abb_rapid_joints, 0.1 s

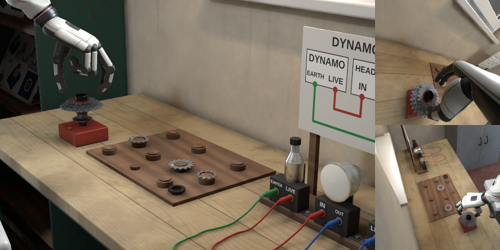R joints -49 -2 107 -61 82 63, 469 289 156, -1 0 -100, 90 -43 -1, 82, tips 21 15 177, 34 118 178, 9 118 178, -14 57 94, -31 55 84. Torso joints 361. Camera 16 -1311 581, 41 86 -31, 90 -43 -1
MoveAbsJ [-49.1,-2.5,107.4,-61.2,81.6,63.1], vmax, fine, tool0;
g_MoveTo 82.3;
Set_thumb [21.1,14.6,176.7];
Set_index [33.7,118.1,178.2];
Set_middle [9.0,118.3,177.9];
Set_ring [-13.9,57.3,93.6];
Set_little [-30.6,55.3,84.3];
Set_torso [361.3];

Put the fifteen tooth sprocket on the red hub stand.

MoveAbsJ [-46.2,-7.6,112.5,-62.0,76.2,67.5], vmax, fine, tool0;
g_MoveTo 82.2;
Set_thumb [21.2,14.7,176.7];
Set_index [33.9,117.9,178.6];
Set_middle [9.0,118.6,177.9];
Set_ring [-14.0,57.4,92.8];
Set_little [-30.3,55.1,84.3];
